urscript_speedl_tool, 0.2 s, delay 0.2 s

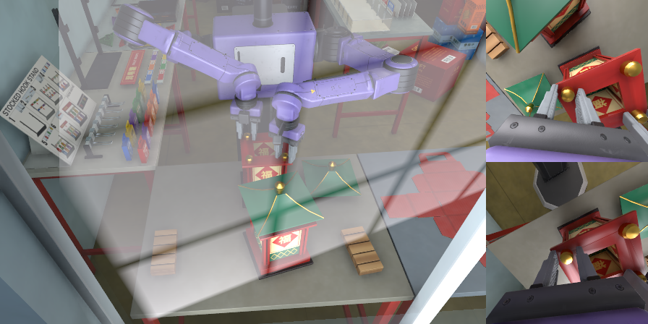R -14 763 923, 0 100 0, 98 0 -21, 36. L 102 764 818, 0 100 0, -84 0 54, 36. Base. Camera 971, -3 69 72, 100 4 0

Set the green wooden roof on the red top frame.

speedl(in_tool([-0.001, 0.000, -0.064, 0.00, 0.00, 0.00]), a=5) # right
rq_move(158) # right
speedl(in_tool([0.001, 0.000, -0.065, 0.00, 0.00, 0.00]), a=5) # left
rq_move(158) # left
set_base([0.000, 0.000, 0.00])
